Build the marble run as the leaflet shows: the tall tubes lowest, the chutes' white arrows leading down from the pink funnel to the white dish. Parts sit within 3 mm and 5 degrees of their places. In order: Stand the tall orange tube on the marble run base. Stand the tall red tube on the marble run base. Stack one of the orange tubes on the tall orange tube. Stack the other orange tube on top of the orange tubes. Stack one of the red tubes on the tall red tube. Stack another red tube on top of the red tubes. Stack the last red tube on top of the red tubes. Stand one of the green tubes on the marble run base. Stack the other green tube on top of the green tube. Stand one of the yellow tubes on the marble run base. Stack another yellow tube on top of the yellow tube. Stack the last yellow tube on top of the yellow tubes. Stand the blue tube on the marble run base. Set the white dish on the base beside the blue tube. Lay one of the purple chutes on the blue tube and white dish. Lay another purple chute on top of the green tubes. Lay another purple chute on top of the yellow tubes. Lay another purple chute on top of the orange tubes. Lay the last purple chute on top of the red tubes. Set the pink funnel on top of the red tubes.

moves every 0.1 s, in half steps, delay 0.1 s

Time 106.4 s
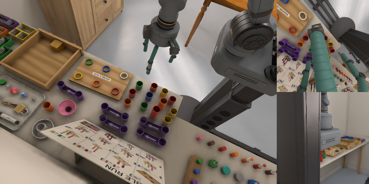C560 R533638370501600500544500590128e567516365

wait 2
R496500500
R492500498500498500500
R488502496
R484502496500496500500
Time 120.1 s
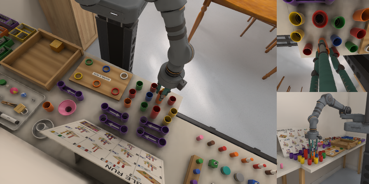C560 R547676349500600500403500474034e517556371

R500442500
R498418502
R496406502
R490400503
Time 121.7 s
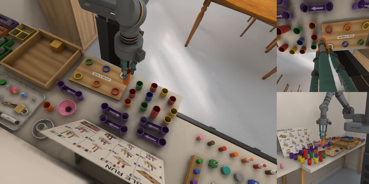C560 R496651362501600499403500476034e476526385

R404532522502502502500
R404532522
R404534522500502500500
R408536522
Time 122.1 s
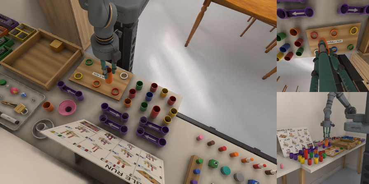C560 R476658367501600500403501478034e465528383

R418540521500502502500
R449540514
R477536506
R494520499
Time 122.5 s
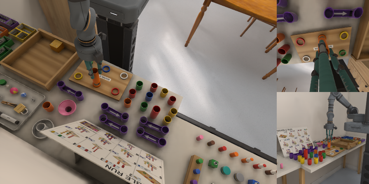C560 R463667370500600500402500478034e460534379

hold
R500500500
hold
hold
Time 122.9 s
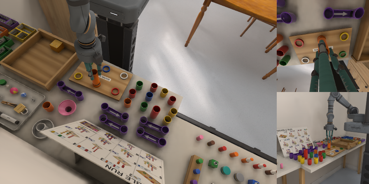C560 R463667370500600500402500478034e459535379

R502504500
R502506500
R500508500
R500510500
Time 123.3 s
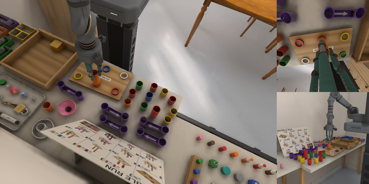C560 R463669370500600500402500478034e460536378

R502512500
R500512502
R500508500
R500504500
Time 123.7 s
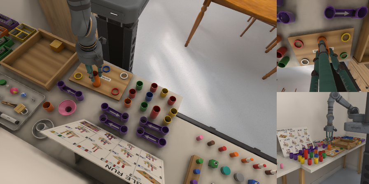C560 R463671370500600500402500478034e460539378

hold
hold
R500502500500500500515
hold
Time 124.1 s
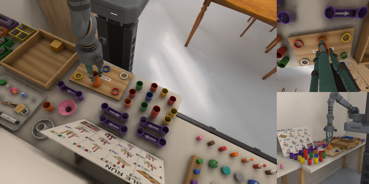C560 R463671370500600500402500478034e460539379

R500500500
hold
hold
hold
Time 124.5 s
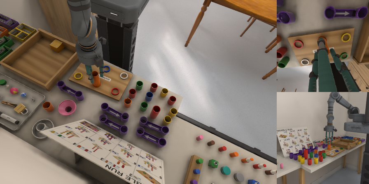C560 R463671370500600500402500478049e460539379

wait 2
R500474500
R500446500
R504422498
R510410497
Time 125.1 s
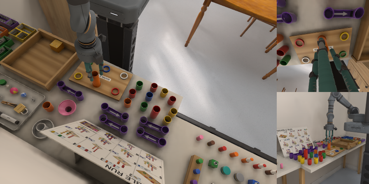C560 R463665370500600500402500478049e458533381

R523418486
R540440477
R565464464
R584486453
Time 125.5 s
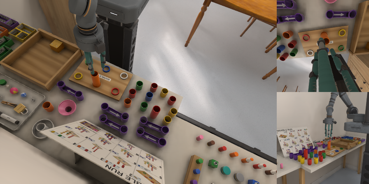C560 R470647366500600499402500478049e458521390

R593502450
R593512450e546544476
R591516450e546552476
R589518452
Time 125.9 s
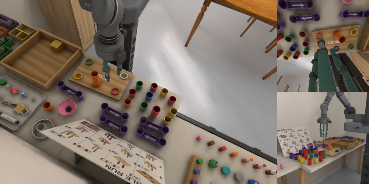C560 R488648356499600501402499478049e468526385

R593520448
R593522448
R593522450
R589520452
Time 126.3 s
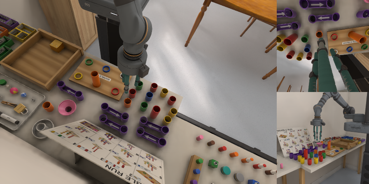C560 R508652345499600501402499478049e481536376

R589522450
R591524450
R586528453
R574532458
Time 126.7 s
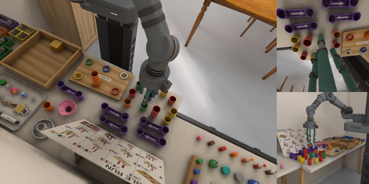C560 R527657334499600501402500478049e496546367

R547536472
R521534486
R507522495
R500506498
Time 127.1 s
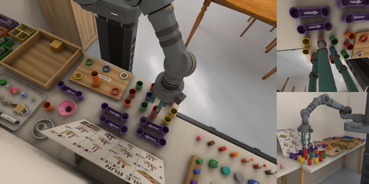C560 R538665328499600501402499478049e506556362

hold
hold
R500524500
R500548500
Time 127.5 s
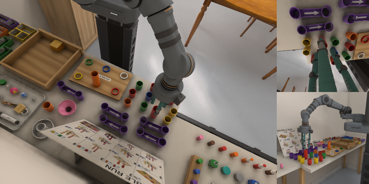C560 R538665328500600500402500478049e506556362

R500550500
R500536500500500500481
R500520500
hold
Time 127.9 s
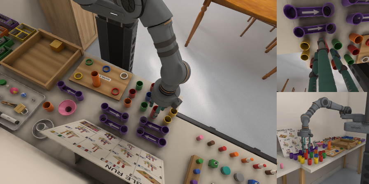C560 R538675328500600500402500478048e508563360

hold
hold
hold
hold
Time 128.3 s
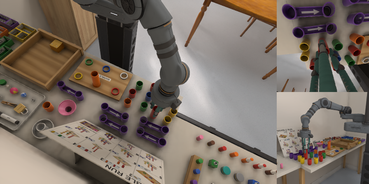C560 R538676328500600500402500478034e508563360

R500500500500500500495
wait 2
R500476500
R498448502
R496422504
R492410505
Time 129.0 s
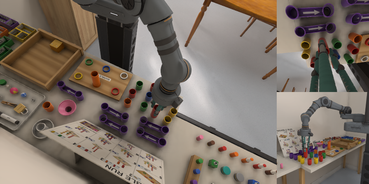C560 R538670328500600500402500478034e507559361

R481418512
R466436521
R443460535
R424482547
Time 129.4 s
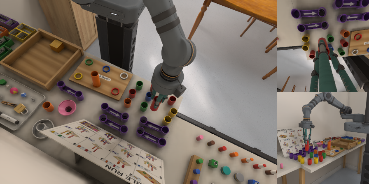C560 R534653330500600499402500478034e500546366

R415502553e437472535
R413514555
R415520553
R417522553502502500500
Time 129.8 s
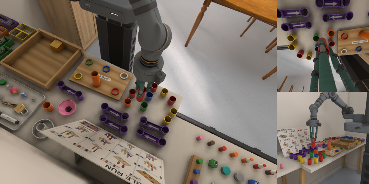C560 R517652342500600499402500478034e487538374

R417526551
R417530551
R424532547
R434536540
